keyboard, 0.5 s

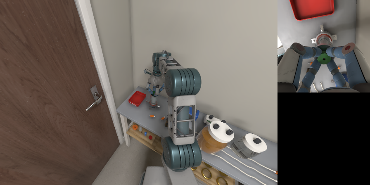R 117 568 570, 0 100 -1, 100 0 6, 24, tips 0 -20 156, 21 0 156, 0 23 157, -22 0 157. Base. Camera 722, 0 71 70, 100 0 0

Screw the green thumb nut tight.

> e26 x15 index 0 1 -1 ring 0 1 0
